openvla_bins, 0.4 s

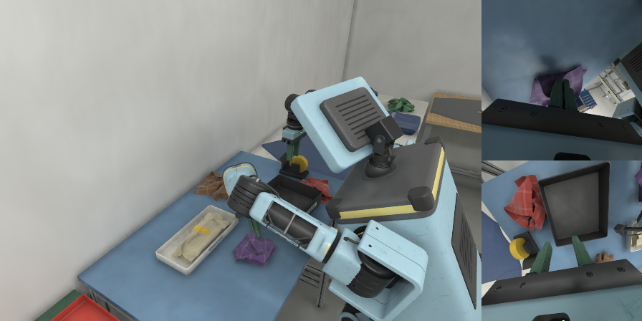R 206 -21 1265, 0 87 49, -62 39 -68, 40. L 58 261 1133, 26 95 -16, 78 -31 -55, 2. Base. Camera 821, -1 -86 -50

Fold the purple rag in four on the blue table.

128 128 128 128 128 128 93 127 127 127 133 144 127 7 128 128 128
